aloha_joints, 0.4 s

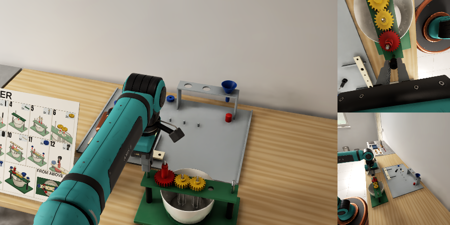R joints -3 -17 109 0 88 -92, 481 25 1023, 0 0 -100, -99 -10 0, 17. Base. Camera -219 -282 1801, 74 26 -62, 33 -94 0
[-0.060, -0.297, 1.903, -0.001, 1.533, -1.612, 0.15, 0.000, 0.000, 0.000]

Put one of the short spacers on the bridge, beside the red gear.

[-0.060, -0.297, 1.914, -0.001, 1.522, -1.611, 0.12, 0.000, 0.000, 0.000]
